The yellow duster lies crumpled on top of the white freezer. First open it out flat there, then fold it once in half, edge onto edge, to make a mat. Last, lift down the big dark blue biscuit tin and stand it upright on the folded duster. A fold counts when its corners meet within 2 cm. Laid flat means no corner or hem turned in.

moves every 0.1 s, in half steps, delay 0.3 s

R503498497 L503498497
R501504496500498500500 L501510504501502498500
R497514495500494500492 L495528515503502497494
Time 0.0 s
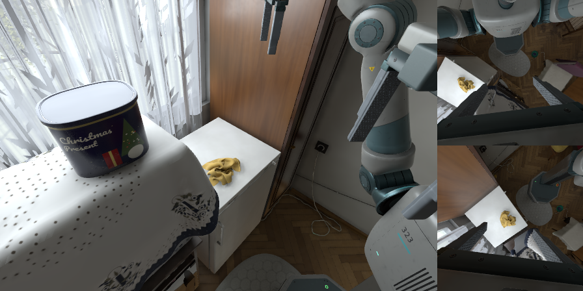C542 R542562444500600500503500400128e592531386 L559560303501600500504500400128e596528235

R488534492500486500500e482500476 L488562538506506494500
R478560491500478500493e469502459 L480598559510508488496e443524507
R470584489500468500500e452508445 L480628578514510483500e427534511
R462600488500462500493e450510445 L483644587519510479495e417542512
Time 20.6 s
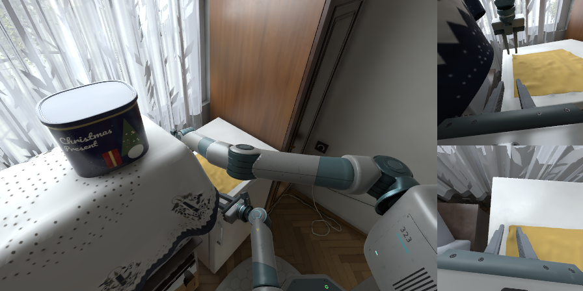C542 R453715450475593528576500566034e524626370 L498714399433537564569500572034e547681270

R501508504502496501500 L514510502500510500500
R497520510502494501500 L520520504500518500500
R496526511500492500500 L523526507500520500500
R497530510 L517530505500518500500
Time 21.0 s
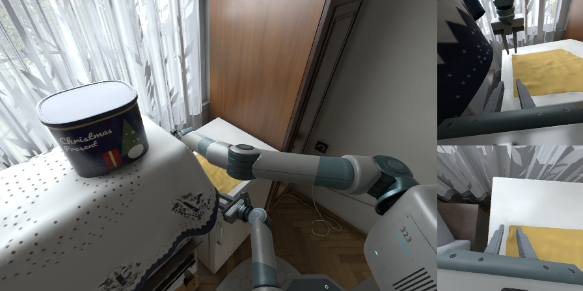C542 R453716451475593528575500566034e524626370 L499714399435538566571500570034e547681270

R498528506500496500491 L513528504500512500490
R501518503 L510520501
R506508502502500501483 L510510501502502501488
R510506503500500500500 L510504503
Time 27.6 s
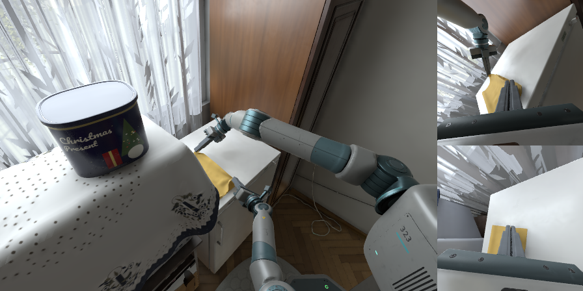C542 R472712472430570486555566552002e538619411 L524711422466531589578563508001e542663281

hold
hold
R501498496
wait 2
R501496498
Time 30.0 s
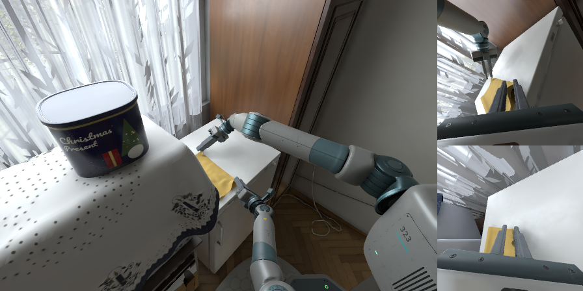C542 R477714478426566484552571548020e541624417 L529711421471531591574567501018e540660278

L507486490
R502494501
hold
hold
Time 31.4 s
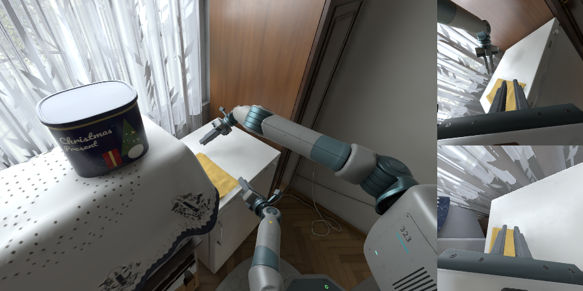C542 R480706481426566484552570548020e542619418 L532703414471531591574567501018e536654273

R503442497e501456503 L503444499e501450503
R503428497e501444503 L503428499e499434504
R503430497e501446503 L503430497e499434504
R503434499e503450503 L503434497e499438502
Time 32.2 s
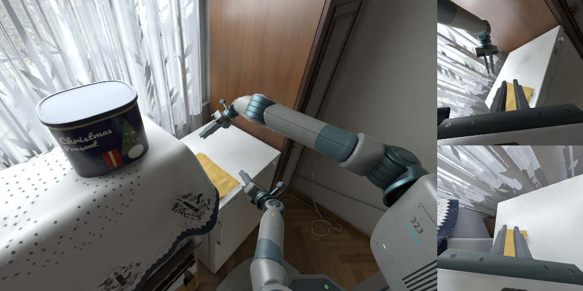C542 R480691481426566484552571548020e541605417 L532689414471531591574567501018e536639273

R503450497e501464504 L503450499e501456503
R501450496e501464504 L503450499e501456503
R501452498e503464505 L503452499e501456503
R503456497e503466505 L503458497e503460503
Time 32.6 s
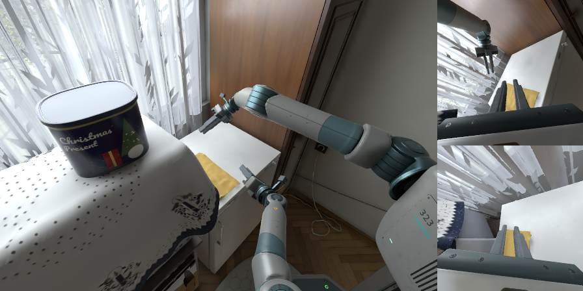C542 R480683481426566484552571548020e541596417 L532680414471531591574567501018e536631273

R503466497e502474507 L503466497e506468502
Le505482504
R503490499
hold
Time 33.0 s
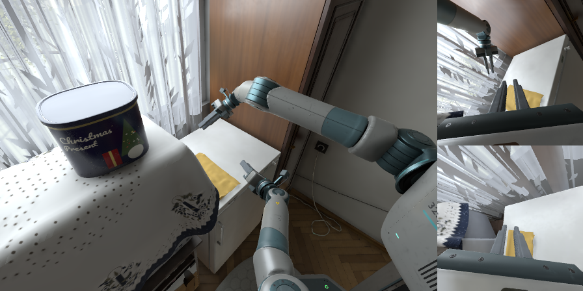C542 R480676481426566484552571548020e541589417 L532673414471531591574567501018e536624273

L501496498
hold
hold
R502474494499498502500 L502478494505496497500
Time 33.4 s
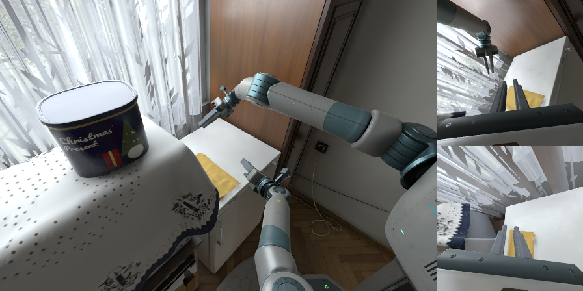C542 R480675481426566484552570548020e542589418 L532672414471531591574567501018e536623273

R500452492500494506506 L499456491513490492506
R494410486501488511500 L493418481526478485500
R491376476500484515510 L489384469536470478504
R484348466501480517500 L483358455544462474500e504554459
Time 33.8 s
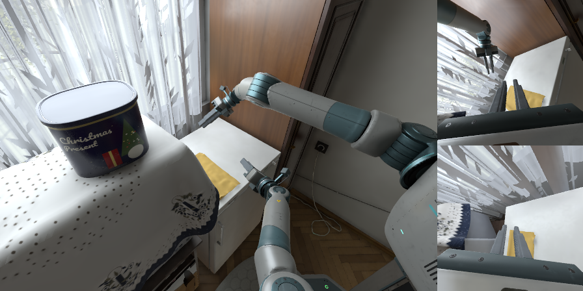C542 R480673481426565483552571548020e542587418 L532671414470530591575567502018e536623272

R480338458500478519504 L474344442547460471505e507554463
R472336447500478519500 L467340431549458469500
R468340440500476519504 L459340422549458469504
R464344434500476519500 L455344415549458471500
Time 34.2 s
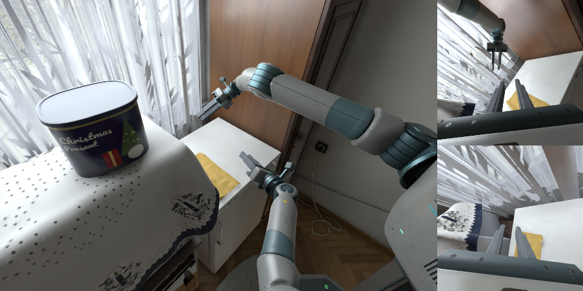C542 R478654477423559477542574552034e543575416 L530653409459518589580554526034e536630266

R462348427500476521504 L451348409549458471505
R456350419500478521500 L446354406548460473500
R453354414500478521504 L442356402548460473504
R449358407500476521500 L437360401546460473500
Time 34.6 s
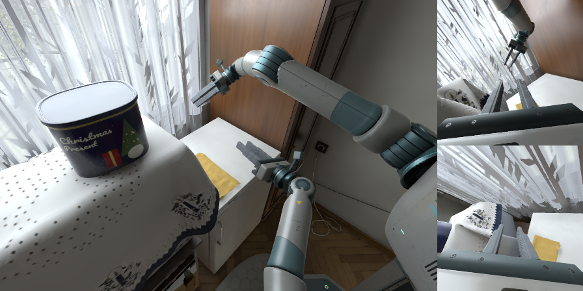C542 R472629468421552467527578557042e544562412 L523628397441504581578530555043e537635262

R447364402500476521504 L433366399546460473504
R442370396500476521500 L427370400546458473500
R441376394500476521505 L423376398547458471505
R436382388500476521500 L416382399549458471500e506484542
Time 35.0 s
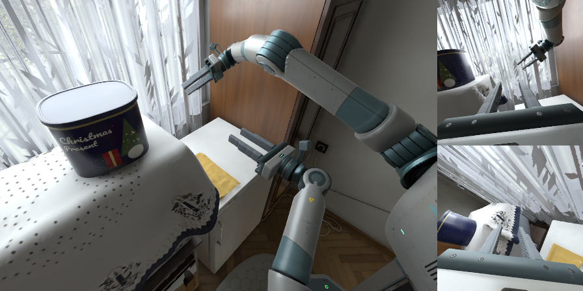C542 R464606455420543457511580559050e545552405 L514606383425496566566502575051e538637263

R435388385500476521505 L410388401549458471505e506476548
R431396378499474523500 L402396404549456469500e494448540
R428404375499474523505 L396404411549456469505e485424533
R423414369500472525500 L391416420549456469500e475398519
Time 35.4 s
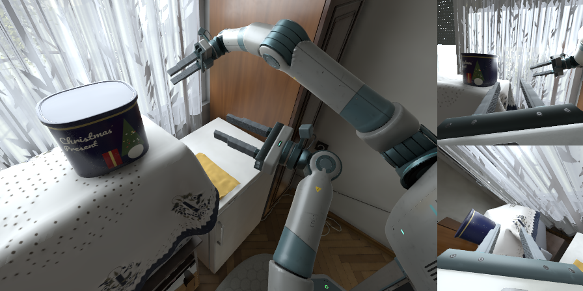C542 R454587438423534447494580560060e545546399 L500586367411495546545472585061e539634269

R422426369500472525505 L388426429551456472504e475386513
R418440366500472525500 L384438441549456471500e479376514
R421452371499472525500 L387450452546458473500e486378512
R435468392499476523500 L406466466539466476500e492392512
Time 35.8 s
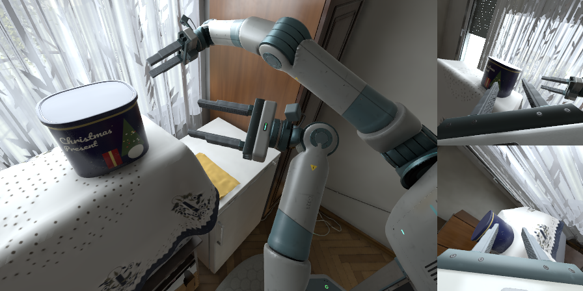C542 R442572418428525435475578558070e543546394 L483572353403502523518444581070e535620273

R454482421498482518500e473584521 L429478478531476482500e495414509
R475492452 L459488489518486491500e498444506
R491496474498496506503 L483494495509494497503
L497496497503498499500
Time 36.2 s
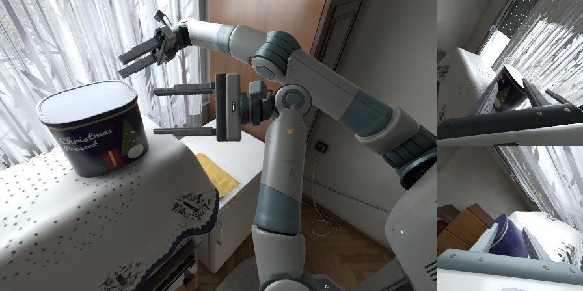C542 R429566399436516425457574553070e538556395 L465565346401514503491425565070e533602274

hold
L503496497
hold
hold
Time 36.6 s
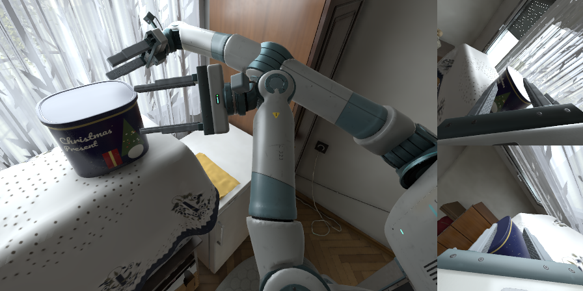C542 R426565395438514423453572551073e537559395 L461564346401517500486422560073e533599274

hold
hold
hold
hold
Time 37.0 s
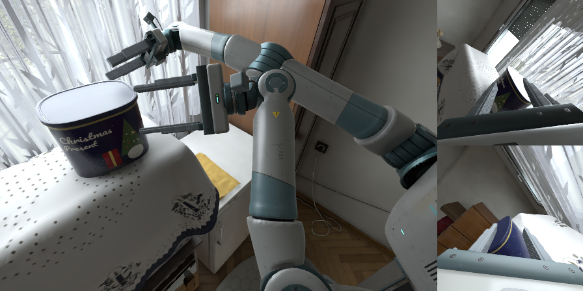C542 R426565395438513423453572551073e537559395 L461564346402517500486422561073e533599275

hold
R510500495
hold
hold
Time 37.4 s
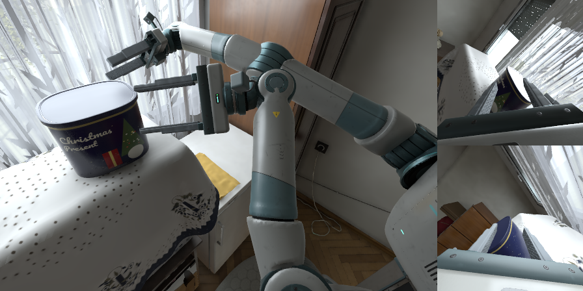C542 R426565395438513423453572551073e537559395 L461564346401517500486422561073e533599275

hold
hold
hold
R498500480 L485500500
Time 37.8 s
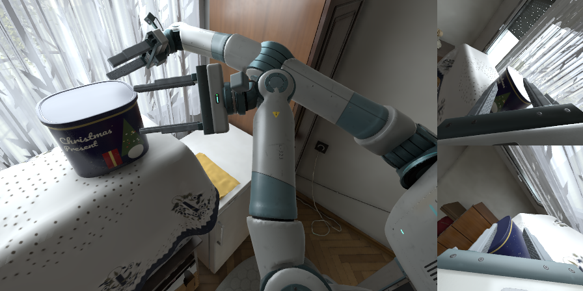C542 R426565395438513423453572551073e537558394 L461564346401517500486422561073e533599275

R486504464502498501500 L465504504
R472508441e489530507 L439510508e501478504
R464510428e477548487 L419514512502498501500e502468507
R462510421500498500500e474554482 L410514514
R464510420 L414514515
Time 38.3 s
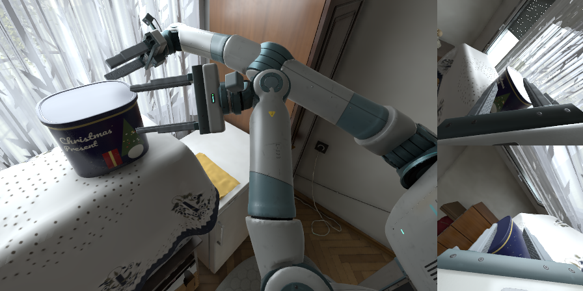C542 R424566391438514423453572551073e536559393 L456565347402517499486422561073e534598275

R475508427 L427510513500500500500
R489506442500498500500 L445506514500500500500
R505500458 L464502516
R515498467 L478500518
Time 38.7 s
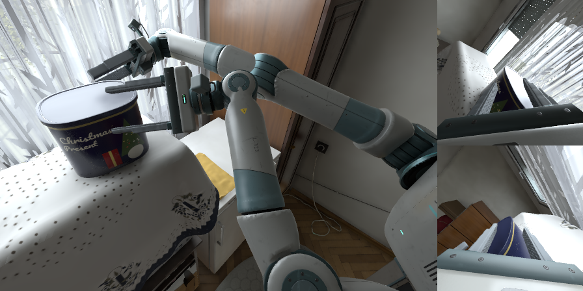C542 R417568380439514422452572550073e533565388 L442568349402517498485421560073e535593278

R521498473 L486500519e514478529
R520498475 L489496515e512466523
R520492475 L491488514e510460514
R517484474 L493480515501504503497e510464509
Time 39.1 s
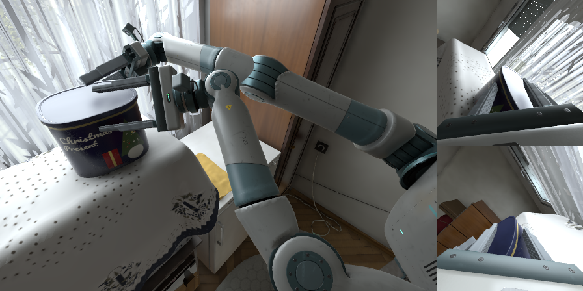C542 R417568375439514422452572551073e532561382 L436568352402518497484422560074e537590282

R515470473497494497497 L497468516e509464511
R515458471 L501460517e508464507
R515450471 L504454514507508504500e508460509
R516450469 L504454514e510460503
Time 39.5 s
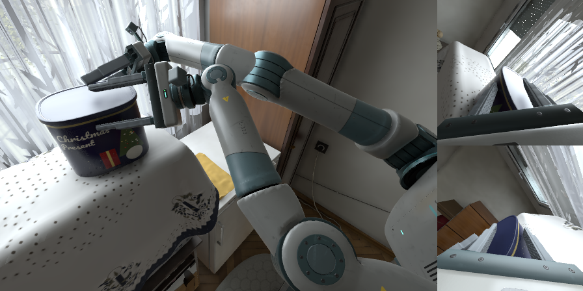C542 R417568375436515424453570554075e532558378 L435567352402519494482424562073e538583284

R516462469 L502466513
R515476471
hold
hold
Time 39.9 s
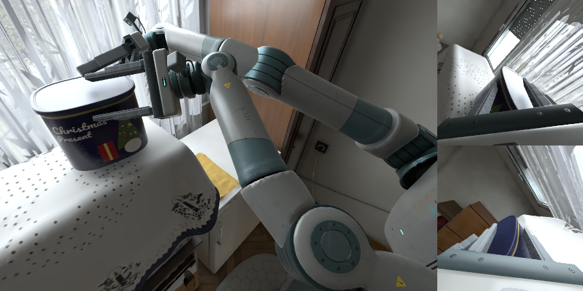C542 R418561375436515425453570554074e533556379 L435560352402519494482424562073e539576284

hold
hold
hold
R522490477494494498500 L506494521507510504500
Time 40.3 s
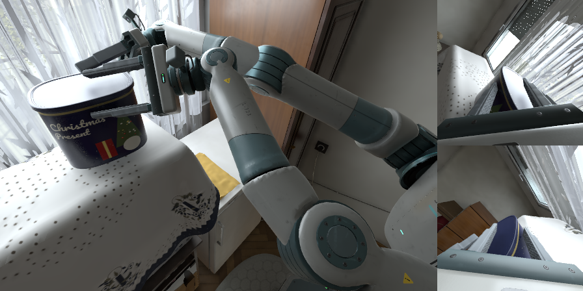C542 R417561375436515425454570554074e534556380 L435560352402519494481424562073e539575284

R531492489494498498500 L514494528507514504500
R551490505494504498500 L527494542506520506500
R569488520495510496500 L542494553506526506500
R591486539495514496500 L556492568505530504500
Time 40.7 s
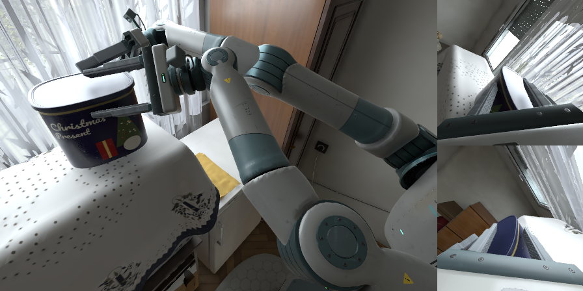C542 R418561376435515425454570554074e534554378 L436560352402519495482424562073e539575283

R605486552495518496500 L569492580505536504500
R614488563494520498500 L578492593505538504500
R617490568494520498500 L580494598505540504500
R616492570493520496500 L582494601505540504500
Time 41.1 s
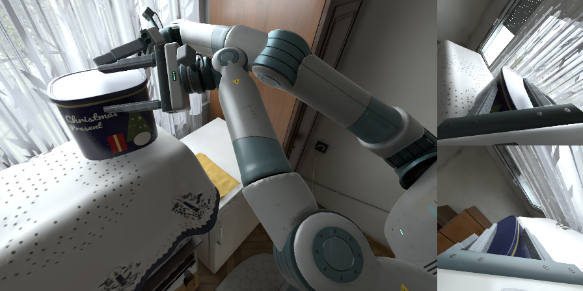C542 R429560385427515434461570559074e538542368 L443559359402519506489424564073e538577281

R615490567493518496500 L582492601505540504500
R616490565493518496500 L582492601507542504500
R616490565492520498500 L584492601507544504500
R618490566492520498500 L585492602505544504500
